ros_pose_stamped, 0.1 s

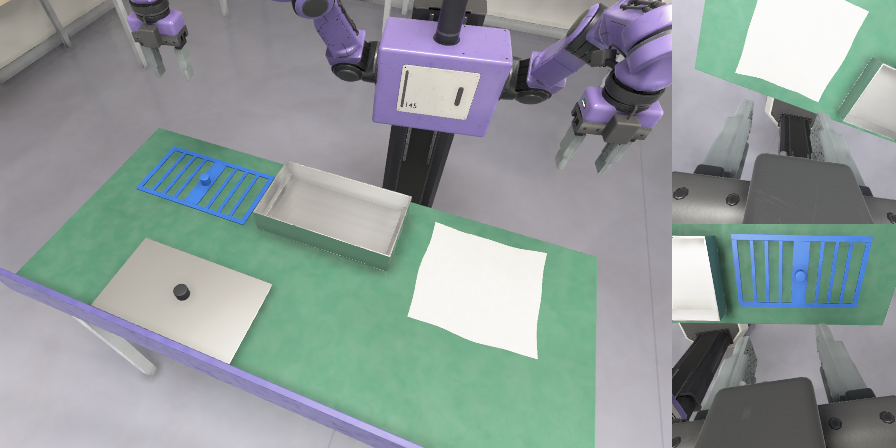R 398 -584 406, 0 0 -100, 3 -100 0, 55. L 551 222 449, 0 0 -100, 3 -100 0, 54. Base. Camera 1104 -80 923, -58 -12 -81, -20 98 1
right_pose: {position: {x: 0.3979, y: -0.5843, z: 0.4062}, orientation: {x: -1.000, y: -0.017, z: 0.000, w: 0.001}}
right_gripper: {position: 0.0550}
left_pose: {position: {x: 0.5507, y: 0.2222, z: 0.4485}, orientation: {x: -1.000, y: -0.017, z: 0.000, w: 0.001}}
left_gripper: {position: 0.0538}
base: {forward: 0.0000, left: 0.0000, turn_left: 0.000}

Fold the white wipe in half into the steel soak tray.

right_pose: {position: {x: 0.4280, y: -0.5414, z: 0.3851}, orientation: {x: -0.997, y: -0.074, z: 0.000, w: 0.001}}
right_gripper: {position: 0.0503}
left_pose: {position: {x: 0.5519, y: 0.2315, z: 0.4234}, orientation: {x: -0.997, y: -0.074, z: 0.000, w: 0.001}}
left_gripper: {position: 0.0502}
